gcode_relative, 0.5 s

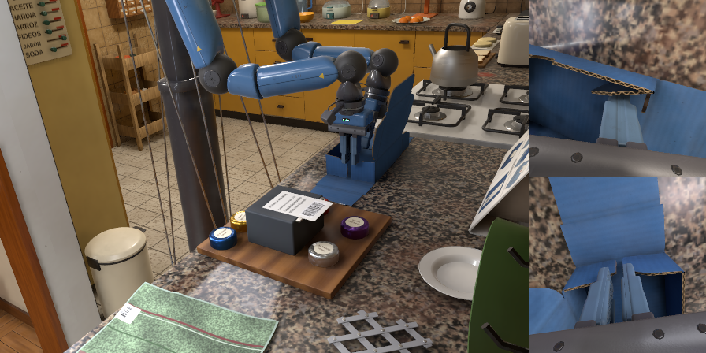R 475 -86 61, 0 0 -100, -100 -1 0, 14. L 439 86 31, -10 -34 -93, -3 94 -34, 0. Base. Camera 921 -1085 542, -52 74 -43, 83 55 -8

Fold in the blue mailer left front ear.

T1 G91 G1 X0.0 Y0.0 Z0.0 A0.0 B0.0 C0.0 S16.3
T2 G91 G1 X-0.3 Y0.5 Z0.1 A0.0 B-0.1 C0.0 S0.9
